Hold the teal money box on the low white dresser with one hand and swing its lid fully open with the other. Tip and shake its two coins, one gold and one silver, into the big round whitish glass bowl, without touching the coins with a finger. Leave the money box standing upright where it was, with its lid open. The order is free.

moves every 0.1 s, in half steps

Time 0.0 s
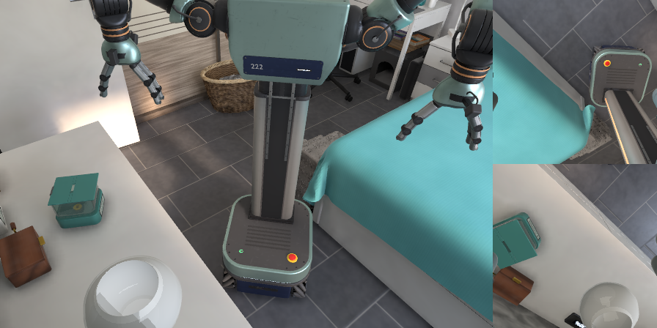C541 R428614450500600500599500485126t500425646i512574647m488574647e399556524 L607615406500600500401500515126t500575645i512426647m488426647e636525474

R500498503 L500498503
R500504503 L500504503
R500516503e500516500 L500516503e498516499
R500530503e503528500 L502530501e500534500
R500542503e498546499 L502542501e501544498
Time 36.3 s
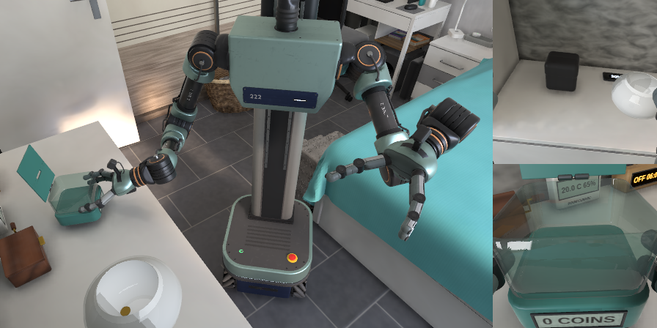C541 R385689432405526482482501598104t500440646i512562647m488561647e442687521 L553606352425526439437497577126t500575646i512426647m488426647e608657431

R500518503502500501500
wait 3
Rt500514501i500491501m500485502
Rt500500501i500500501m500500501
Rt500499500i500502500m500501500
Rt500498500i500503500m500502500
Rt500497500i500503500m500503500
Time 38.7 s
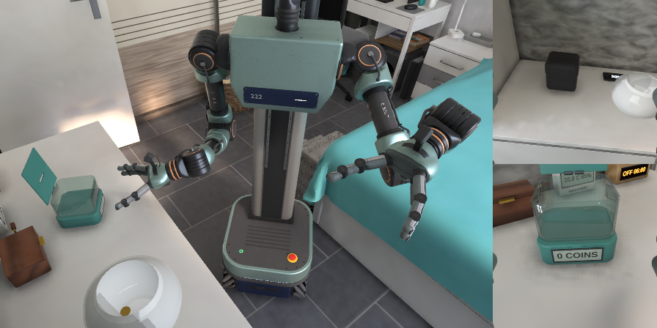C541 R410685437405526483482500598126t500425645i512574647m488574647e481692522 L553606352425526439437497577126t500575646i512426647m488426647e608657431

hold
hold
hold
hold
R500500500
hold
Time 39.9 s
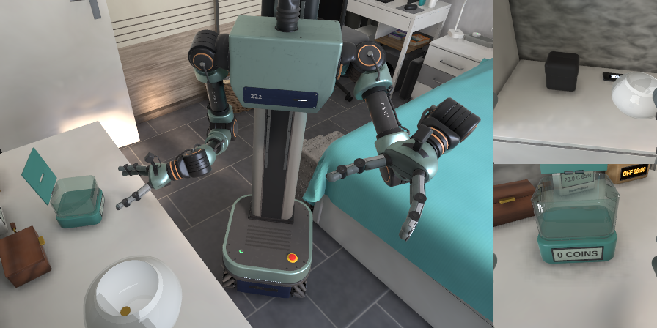C541 R411685437405526482482500598126t500425645i512574647m488574647e482692522 L553606352425526439437497577126t500575646i512426647m488426647e608657431

done
